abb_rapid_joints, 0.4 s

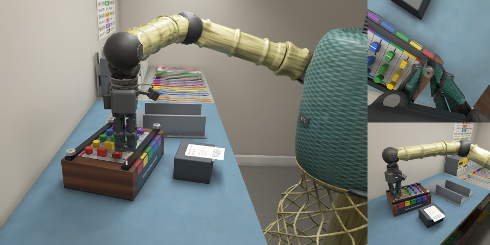R joints 106 9 82 81 -74 -87 -107, 766 174 156, 0 0 -100, 4 100 0, 20. Torso joints 572. Base. Camera 708 902 511, -11 -92 -38, -99 10 4
MoveAbsJ [105.5,8.9,81.9,80.8,-74.0,-87.2,-107.2], vmax, fine, tool0;
g_MoveTo 19.8;
Set_torso [572.3];
Set_base [0.0,0.0,0.0];

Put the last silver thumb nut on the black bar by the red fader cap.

MoveAbsJ [104.2,6.9,82.4,79.5,-75.3,-87.0,-114.7], vmax, fine, tool0;
g_MoveTo 0.0;
Set_torso [573.2];
